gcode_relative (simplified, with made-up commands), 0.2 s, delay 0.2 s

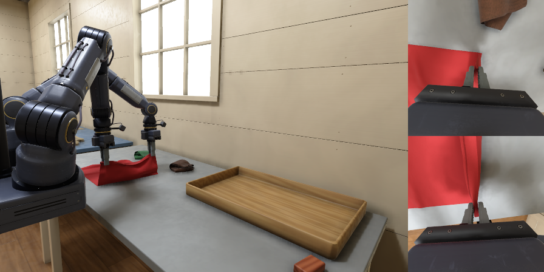R 333 92 906, 0 -9 -100, 0 -100 9, 11. L 572 92 907, 0 -9 -100, 0 -100 9, 9. Base. Camera -101 -921 1208, 71 68 -17, 70 -72 3

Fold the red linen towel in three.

T1 G91 G1 X0.1 Y33.7 Z-24.5 A-8.3 B-0.3 C-0.1 S5.3
T2 G91 G1 X0.0 Y33.5 Z-24.5 A-8.9 B-0.2 C0.1 S0.0
